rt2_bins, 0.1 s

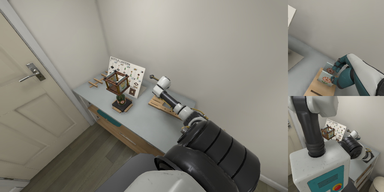R 452 -609 868, 22 -4 -97, 29 -95 10, 18, tips 15 30 124, 24 63 125, 6 64 125, -10 41 66, -22 39 60. Base. Head -41 46. Camera 62 -59 1476, 51 -45 -73, -66 -75 1

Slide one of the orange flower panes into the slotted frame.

0 130 127 122 128 128 128 206 128 128 128 128 128 128 128 128 128 128 128 128 128 128 128 128 128 128 128 128
